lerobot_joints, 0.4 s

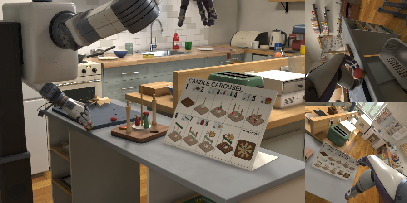R joints 23 101 14 119 99 -84 31, 409 -395 506, 0 0 -100, 100 0 0, 96, tips 15 -12 123, 21 106 124, 4 106 125, -13 107 122, -28 104 102. L joints -19 68 -44 128 -25 -17 3, 311 202 31, 67 5 -74, -8 100 0, 31, tips 16 -23 124, 23 -70 125, 6 -69 125, -10 -40 61, -21 -40 55. Torso joints 841. Base. Camera -543 -1424 563, 59 78 -23, 80 -60 0
{"right_j1.pos": 22.8, "right_j2.pos": 101.3, "right_j3.pos": 13.5, "right_j4.pos": 118.9, "right_j5.pos": 99.2, "right_j6.pos": -83.9, "right_j7.pos": 31.1, "right_grip.pos": 100, "right_thumb_x.pos": 14.9, "right_thumb_y.pos": -12.0, "right_thumb_z.pos": 123.1, "right_index_x.pos": 21.1, "right_index_y.pos": 105.6, "right_index_z.pos": 124.2, "right_middle_x.pos": 3.9, "right_middle_y.pos": 106.3, "right_middle_z.pos": 125.3, "right_ring_x.pos": -12.5, "right_ring_y.pos": 106.7, "right_ring_z.pos": 121.6, "right_little_x.pos": -28.1, "right_little_y.pos": 104.3, "right_little_z.pos": 102.2, "left_j1.pos": -19.4, "left_j2.pos": 67.7, "left_j3.pos": -43.8, "left_j4.pos": 128.1, "left_j5.pos": -24.9, "left_j6.pos": -17.3, "left_j7.pos": 3.4, "left_grip.pos": 33, "left_thumb_x.pos": 15.6, "left_thumb_y.pos": -23.2, "left_thumb_z.pos": 124.3, "left_index_x.pos": 23.4, "left_index_y.pos": -69.7, "left_index_z.pos": 125.2, "left_middle_x.pos": 5.9, "left_middle_y.pos": -69.3, "left_middle_z.pos": 125.2, "left_ring_x.pos": -9.6, "left_ring_y.pos": -39.9, "left_ring_z.pos": 60.8, "left_little_x.pos": -20.7, "left_little_y.pos": -39.6, "left_little_z.pos": 55.0, "t1.pos": 841.5, "forward.pos": 0.0, "left.pos": 0.0, "turn_left.pos": 0.0}

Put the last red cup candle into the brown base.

{"right_j1.pos": 22.8, "right_j2.pos": 101.3, "right_j3.pos": 13.5, "right_j4.pos": 118.9, "right_j5.pos": 99.2, "right_j6.pos": -83.9, "right_j7.pos": 31.1, "right_grip.pos": 100, "right_thumb_x.pos": 14.9, "right_thumb_y.pos": -12.0, "right_thumb_z.pos": 123.1, "right_index_x.pos": 21.1, "right_index_y.pos": 105.6, "right_index_z.pos": 124.3, "right_middle_x.pos": 3.9, "right_middle_y.pos": 106.3, "right_middle_z.pos": 125.3, "right_ring_x.pos": -12.6, "right_ring_y.pos": 106.7, "right_ring_z.pos": 121.6, "right_little_x.pos": -28.2, "right_little_y.pos": 104.3, "right_little_z.pos": 102.2, "left_j1.pos": -19.3, "left_j2.pos": 69.0, "left_j3.pos": -43.6, "left_j4.pos": 129.8, "left_j5.pos": -24.1, "left_j6.pos": -18.2, "left_j7.pos": 3.6, "left_grip.pos": 17, "left_thumb_x.pos": 16.3, "left_thumb_y.pos": -34.5, "left_thumb_z.pos": 122.3, "left_index_x.pos": 22.6, "left_index_y.pos": -64.2, "left_index_z.pos": 124.3, "left_middle_x.pos": 5.9, "left_middle_y.pos": -62.5, "left_middle_z.pos": 123.1, "left_ring_x.pos": -9.6, "left_ring_y.pos": -40.8, "left_ring_z.pos": 57.2, "left_little_x.pos": -21.1, "left_little_y.pos": -40.7, "left_little_z.pos": 52.3, "t1.pos": 841.5, "forward.pos": 0.0, "left.pos": 0.1, "turn_left.pos": 0.0}
